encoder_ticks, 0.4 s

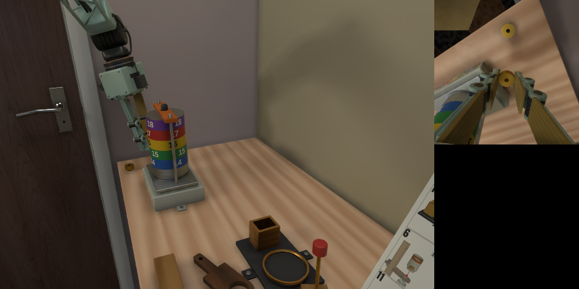R joints -66 67 58 -15 58 -68, 502 899 908, 18 -12 -98, 61 79 1, 29. Torso joints 236. Camera 408 -43 1273, 31 87 -39, 94 -35 -3
1292,2815,2706,1879,2708,1278,29,236

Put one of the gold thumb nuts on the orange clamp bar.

1293,2719,2780,1873,2676,1006,25,236
